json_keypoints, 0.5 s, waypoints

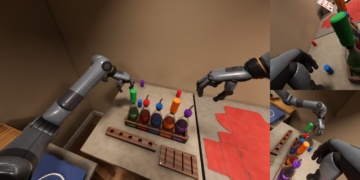R 466 -240 313, 2 5 -100, 44 90 5, 37, tips 16 20 124, 26 73 125, 6 74 125, -13 40 66. L 611 130 179, 3 -5 -100, -44 90 -6, 43, tips 17 -17 123, 26 -76 125, 6 -77 124, -13 -40 67. Base. Head 8 41. Camera 134 11 601, 75 10 -66, 13 -99 0
{"right": {"points": [464.0, -246.3, 433.0, 453.8, -265.8, 311.6, 478.8, -214.5, 314.7], "thumb": [16.5, 19.9, 123.6], "index": [25.9, 73.4, 124.9], "middle": [5.6, 73.8, 124.5], "ring": [-13.1, 40.1, 66.3]}, "left": {"points": [607.9, 136.6, 298.9, 597.6, 158.6, 177.2, 625.2, 102.1, 181.0], "thumb": [17.0, -17.0, 123.2], "index": [26.2, -76.1, 124.7], "middle": [5.6, -76.8, 124.4], "ring": [-13.1, -40.2, 66.9]}, "base": [0.0, 0.0, 0.000], "head": [0.131, 0.719]}

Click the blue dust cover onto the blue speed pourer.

{"right": {"points": [464.0, -246.1, 432.8, 453.7, -265.7, 311.4, 478.8, -214.0, 314.6], "thumb": [16.6, 19.9, 123.6], "index": [26.1, 73.3, 124.9], "middle": [5.6, 74.3, 124.9], "ring": [-13.3, 40.4, 65.9]}, "left": {"points": [634.5, 59.3, 231.2, 632.1, 83.0, 109.5, 639.8, 20.4, 113.5], "thumb": [17.0, -17.3, 123.4], "index": [26.4, -76.2, 124.7], "middle": [5.6, -77.0, 124.4], "ring": [-13.1, -40.0, 67.1]}, "base": [0.2, 0.0, 0.000], "head": [0.133, 0.720]}
